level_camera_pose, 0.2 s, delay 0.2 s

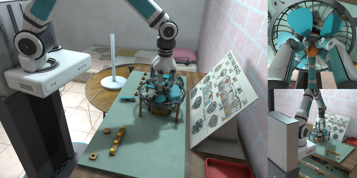R 127 423 720, -1 100 0, -84 -1 -54, 26, tips 0 -21 148, 21 -7 148, 13 18 147, -13 16 148, -21 -7 148. Base. Camera 567, 0 52 85, 100 0 0
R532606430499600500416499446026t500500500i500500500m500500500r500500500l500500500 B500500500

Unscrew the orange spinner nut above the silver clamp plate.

R532606430500600500477500403008t500518490i476507485m487481486r515480484l523507484
